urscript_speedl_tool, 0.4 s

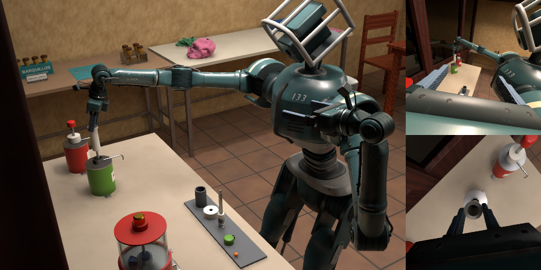R -450 665 1465, -30 95 2, 1 -1 100, 38. L 236 451 1035, -66 7 75, 75 8 66, 110. Base. Camera 1751, -2 44 90, 100 5 0

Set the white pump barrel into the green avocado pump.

speedl(in_tool([-0.019, 0.000, 0.070, 0.01, -0.01, -0.06]), a=5) # right
rq_move(189) # right
speedl(in_tool([0.000, 0.000, 0.000, 0.00, 0.00, 0.00]), a=5) # left
rq_move(0) # left
set_base([0.000, 0.000, 0.000])
